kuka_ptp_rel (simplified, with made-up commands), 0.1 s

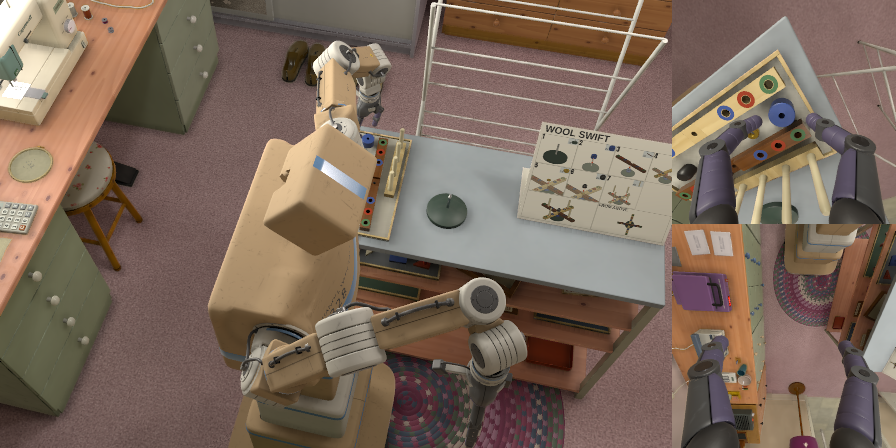R joints 155 4 -145 71 -84 72 36, 390 -242 554, 3 0 -100, 0 100 0, 126, tips 0 -74 146, 0 74 147. L joints 105 110 -145 60 -51 15 -72, 9 723 68, 0 0 -100, 50 86 0, 51, tips 0 34 146, 0 -34 146. Torso joints 612. Base. Camera 246 -703 1793, -12 52 -84, 97 23 0

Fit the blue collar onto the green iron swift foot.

L: PTP_REL {A1 0.17, A2 -0.09, A3 -0.30, A4 -0.12, A5 0.11, A6 0.10, A7 0.05}
L: GRIP(51.1)
